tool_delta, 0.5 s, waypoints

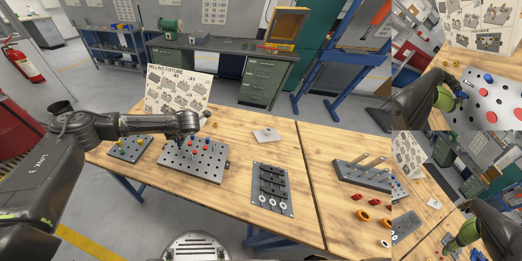R 463 96 216, 0 100 0, -2 0 100, 96, tips 15 -12 123, 21 106 124, 4 106 125, -13 107 122, -28 104 102. L -81 487 400, -1 100 -1, 66 0 -75, 12, tips 15 -31 124, 23 -58 125, 7 -58 125, -10 -42 56, -22 -42 51. Base. Head -1 46. Camera 571, 0 72 69, 100 0 0

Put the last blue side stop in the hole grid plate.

R500500500500500500500 L500500505500500500488t500481494i499507498m499510495r499499499l500500500 B500500500
